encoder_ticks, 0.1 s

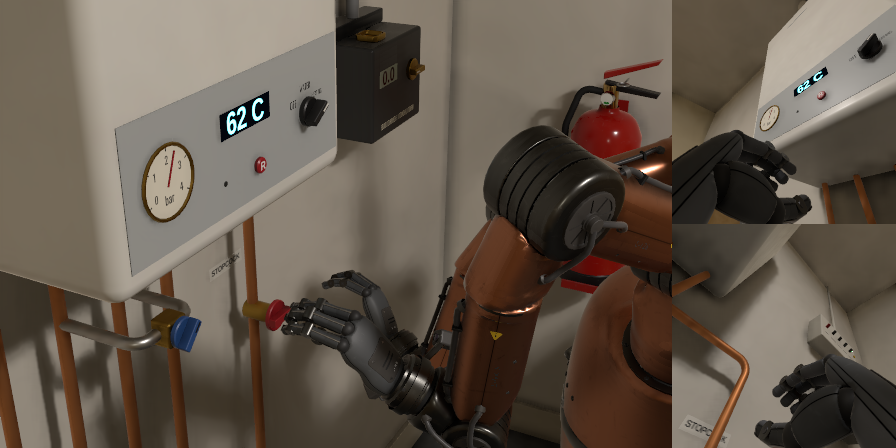R joints -39 106 -16 69 47 -113 5, 550 103 865, 100 0 0, 0 -29 96, 26, tips 13 20 105, 18 59 105, 3 59 105, -10 59 102. L joints 64 36 6 132 -48 -116 21, 381 456 1055, 100 1 1, 1 -50 -87, 22, tips 13 -22 104, 18 -57 105, 3 -57 105, -10 -58 102. Torso joints 100. Camera -85 1220 1583, 44 -79 -42, -88 -48 -1
1603,3259,1867,2834,2578,757,2109,26,13,20,105,18,59,105,3,59,105,-10,59,102,2781,2456,2122,3548,1507,729,2283,22,13,-22,104,18,-57,105,3,-57,105,-10,-58,102,100

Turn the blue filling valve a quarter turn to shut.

1600,3249,1868,2846,2579,757,2110,26,13,21,104,18,59,105,3,60,105,-10,59,102,2781,2443,2124,3554,1512,734,2288,22,13,-22,104,18,-57,105,3,-57,105,-11,-58,102,75
